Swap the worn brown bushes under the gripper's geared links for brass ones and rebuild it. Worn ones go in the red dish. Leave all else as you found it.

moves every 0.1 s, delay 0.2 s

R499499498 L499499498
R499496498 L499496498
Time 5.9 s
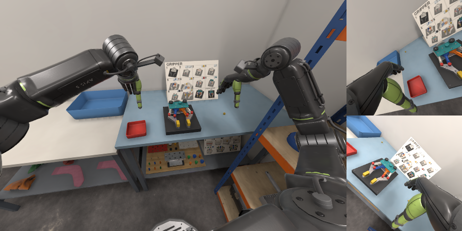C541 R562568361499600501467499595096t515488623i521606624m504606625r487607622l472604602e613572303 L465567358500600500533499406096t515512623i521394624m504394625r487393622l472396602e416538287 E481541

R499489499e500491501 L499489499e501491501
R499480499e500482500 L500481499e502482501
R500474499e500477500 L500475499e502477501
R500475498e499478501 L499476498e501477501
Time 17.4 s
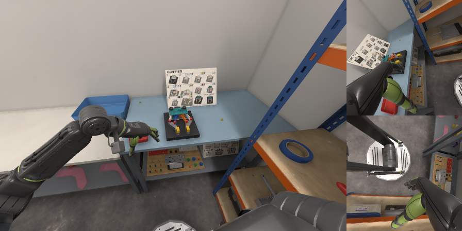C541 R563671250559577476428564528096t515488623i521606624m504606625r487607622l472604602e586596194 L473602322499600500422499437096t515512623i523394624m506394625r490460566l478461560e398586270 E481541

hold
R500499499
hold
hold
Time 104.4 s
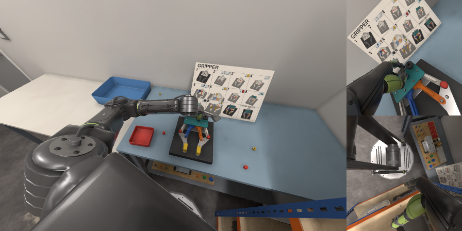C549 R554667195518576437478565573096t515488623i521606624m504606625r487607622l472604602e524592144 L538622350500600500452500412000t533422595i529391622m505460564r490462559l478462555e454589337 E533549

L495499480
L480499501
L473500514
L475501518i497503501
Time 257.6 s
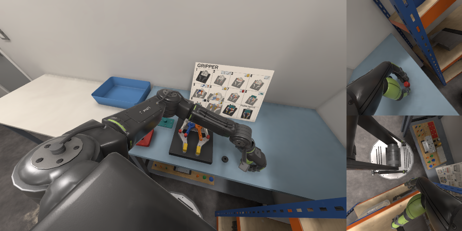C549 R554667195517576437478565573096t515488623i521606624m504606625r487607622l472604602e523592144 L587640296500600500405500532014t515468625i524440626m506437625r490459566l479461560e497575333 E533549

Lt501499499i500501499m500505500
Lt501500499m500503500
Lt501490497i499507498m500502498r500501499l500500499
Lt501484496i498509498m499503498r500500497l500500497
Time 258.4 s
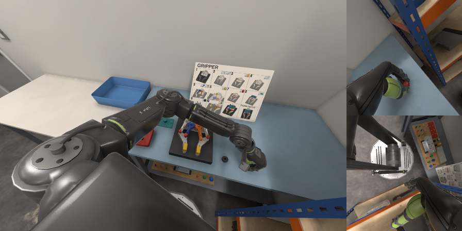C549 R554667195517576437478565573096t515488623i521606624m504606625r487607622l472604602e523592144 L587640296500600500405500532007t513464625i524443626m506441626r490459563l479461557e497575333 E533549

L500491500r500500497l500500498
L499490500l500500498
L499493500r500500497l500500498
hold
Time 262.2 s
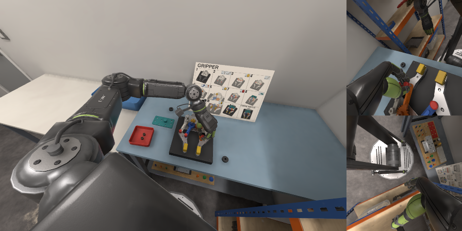C549 R554667195517576437478565573096t515488623i521606624m504606625r487607622l472604602e524592144 L538622326500600500428500570007t514465625i524444626m506442625r490457556l478458551e451566344 E533549

L499502499i497511497m500506498
L500503500
L500503500e499499500
L500502500e499499500
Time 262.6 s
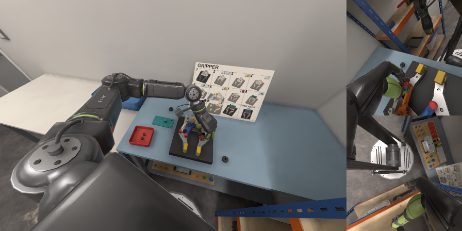C549 R554667195517576437478565573096t515488623i521606624m504606625r487607622l472604602e524592144 L538623326500600500428500570007t514464625i524443627m506442625r490457556l478458551e450567344 E533549

L500501500e499499500
Le499499500
hold
hold
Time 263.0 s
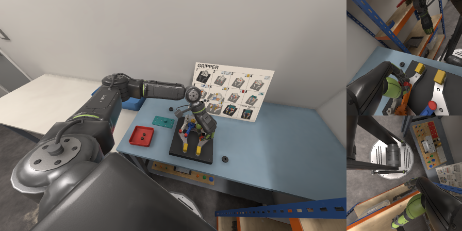C549 R554667195517576437478565573096t515488623i521606624m504606625r487607622l472604602e524592144 L538625326500600500428500570007t514465625i524444627m506442625r490457556l478458551e450567344 E533549

L501501500t504482494i497512495m500507497
L501503500t505474490i497516493m500511495r500500501
L500504500t505473488i497517492m500511494
L500504499500500499500t505472488
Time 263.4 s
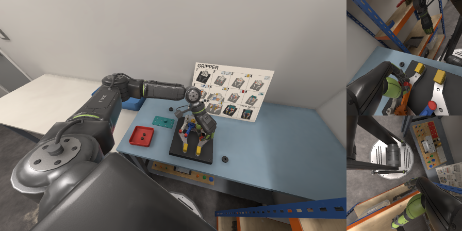C549 R554668195517576437478565573096t515488623i521606624m504606625r487607622l472604602e524592144 L538625326500600500428500570007t514465625i524444627m506442625r490457556l478458551e450567344 E533549

L500504499t505476490i495513494m499510495r500500499
L500505499t505478491
L501506500t506475490i495513495m499512495
L501506500t507472488i496515494m499513494
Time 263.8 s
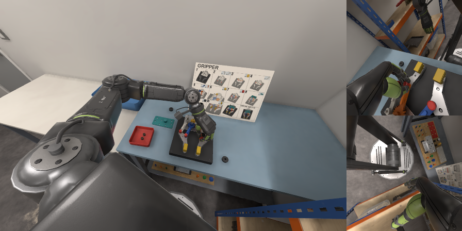C549 R554668195517576437478565573096t515488623i521606624m504606625r487607622l472604602e524592144 L538627326501600500428501570004t513463624i526447625m507442625r490457556l478458551e450568344 E533549

Lt507471487i495516493
L501505500i495514493
hold
hold
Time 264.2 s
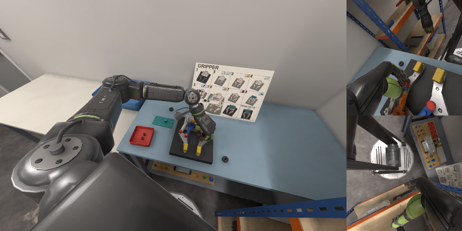C549 R554668195518576437478565573096t515488623i521606624m504606625r487607622l472604602e524592145 L538627326501600500428501570003t513463624i525447625m505443624r490457556l478458551e450568344 E533549

L502502500
L501499499
L502497499i495513494m501513494
L502495499
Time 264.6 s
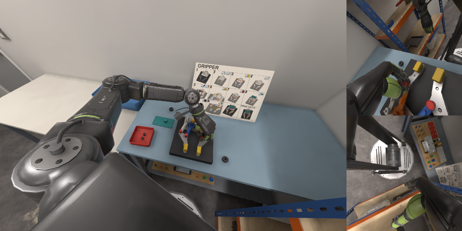C549 R554668195518576437478565573096t515488623i521606624m504606625r487607622l472604602e524592144 L538627326501600500428501570002t513463624i525448625m505443625r490457556l478458551e450568344 E533549

L501495499
L500496499t506472488i494516493
hold
L501497499
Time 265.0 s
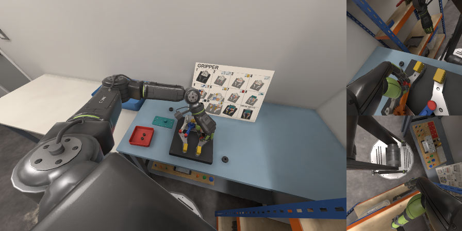C549 R554668195517576437478565573096t515488623i521606624m504606625r487607622l472604602e524592144 L538626326500600500428501570004t514463624i525446625m506441626r490457556l478458551e450568344 E533549

Lt509470487i500517493m499515492
hold
hold
L501500501
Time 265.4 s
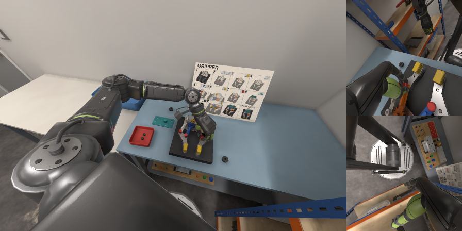C549 R554668195517576437478565573096t515488623i521606624m504606625r487607622l472604602e524592144 L538626326500600499428501570007t513465625i520445626m507441626r490457556l478458551e450568344 E533549

L500502500
L500502500
L500502500t505477491i499512495m499511495
Lt502492498i500504499m499504499
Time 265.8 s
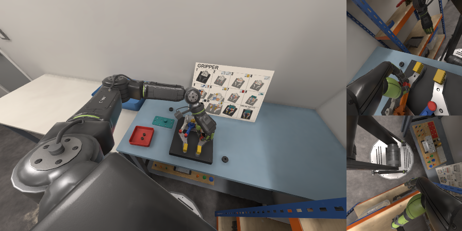C549 R554668195517576437478565573096t515488623i521606624m504606625r487607622l472604602e524592144 L538626326500600499428501570007t514465625i522445626m507441625r490457556l478458551e450568344 E533549

Lt500501500i499499500m500499500
Lt500503500i499497500m500497500
Lt500504500i499495500m501495500
L501500500t501509499i500488499m500490499r500502504l500501504
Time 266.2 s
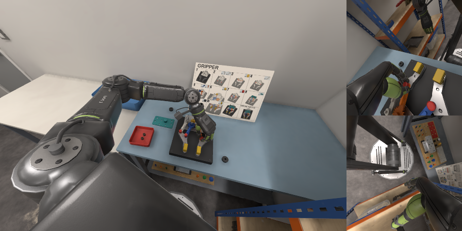C549 R554668195517576437478565573096t515488623i521606624m504606625r487607622l472604602e524592144 L538627326500600500428501570009t513466625i522444626m507441626r490457556l478458551e450568344 E533549

Lt502506499i501489498m500494499l500501503
Li502495500m499498500r500502506l501502505
L500498500t501500500i502500500l500500503
L499492500r500500504l500500503
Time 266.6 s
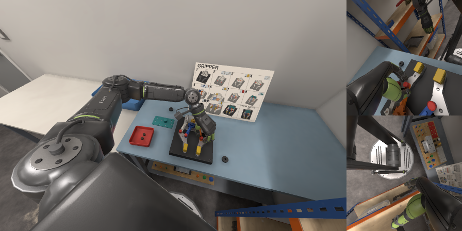C549 R554668195517576437478565573096t515488623i521606624m504606625r487607622l472604602e524592144 L538627326500600500428501570027t514474624i522432625m507432625r490459559l478460554e450568344 E533549

L498485502500498500500t500506500i500494500m500494500r500500502l500500502
L489483509500490500500r500500502
L478484518500480500500t500505500i500495500r500500502l500500501
L466490527500470500500l500500501e450485489
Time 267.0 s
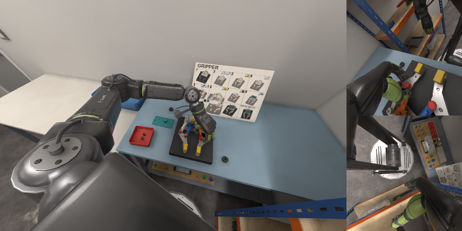C549 R554668195517576437478565573096t515488623i521606624m504606625r487607622l472604602e524592144 L537623327500600500426501567033t515477624i523429626m506429625r490459564l478460558e446566344 E533549

L458496533500463500500e442486482
L454499535500459500500l501501501e445487477
L455499535499459500500
L457499535499460500500
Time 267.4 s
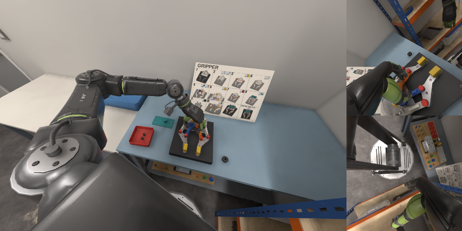C549 R554667195517576437478565573096t515488623i521606624m504606625r487607622l472604602e524592144 L522619339500600500403500525039t515480624i524426625m507426625r490459566l478460559e423560337 E533549

L457500535500459500500
L459502533500461501500
L464506530500466501500
L474515523500475500500
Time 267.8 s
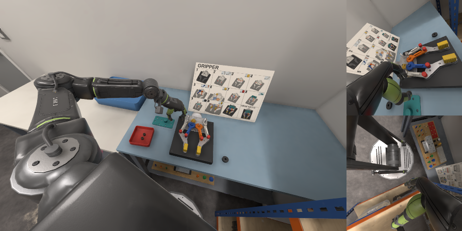C549 R554667195518576437478565573096t515488623i521606624m504606625r487607622l472604602e524592144 L504619352501600500404501472039t515480624i524426625m507426625r490459566l479461559e410557328 E533549

L484523514500484500500
L492524507500491501500
L498519503500496501500
L500512501
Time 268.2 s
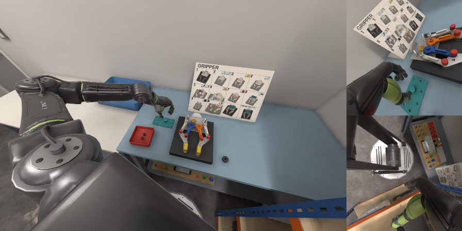C549 R554667195518576437478565573096t515488623i521606624m504606625r487607622l472604602e524592144 L492626362501600500422500437039t515480624i524426625m507426625r490459566l479461559e405557323 E533549

L501505500
L501501500
L501500500
hold
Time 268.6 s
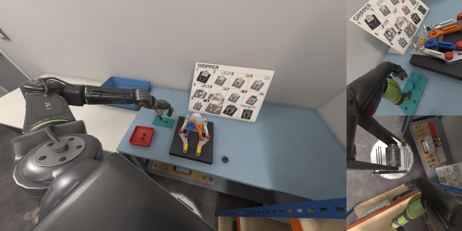C549 R554667195518576437478565573096t515488623i521606624m504606625r487607622l472604602e524592144 L491631363500600500425500434039t515480624i524426625m507426625r490459566l479461559e405558323 E533549

hold
L501504500
L501508499
L501511499500501500500
L501512499
